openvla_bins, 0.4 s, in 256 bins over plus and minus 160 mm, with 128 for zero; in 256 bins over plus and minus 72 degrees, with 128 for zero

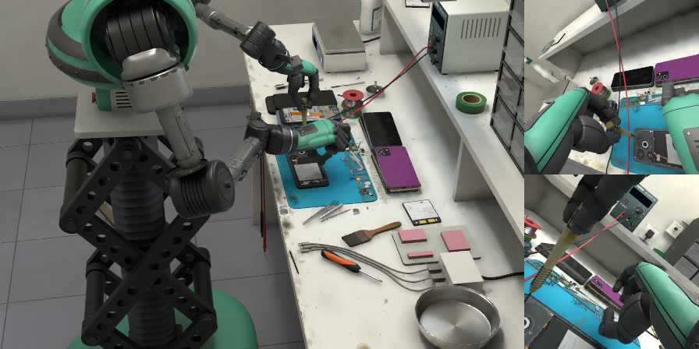R 175 -51 1917, 60 52 61, 74 -66 -16, 16, tips 17 25 106, 17 68 107, 6 44 74, -10 41 66, -21 39 60. L 96 -162 1939, 8 81 57, -77 42 -48, 5, tips 15 -36 124, 23 -55 125, 6 -58 125, -10 -43 56, -22 -42 51. Base. Camera 1888, -1 -81 -58

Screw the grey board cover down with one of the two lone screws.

128 128 128 128 128 128 42 128 128 128 128 128 128 128 128 128 128 128 128 128 128 128 127 128 128 128 128 128 0 128 128 128 128 128 128 128 128 128 128 128 128 128 128 128 128 128 128
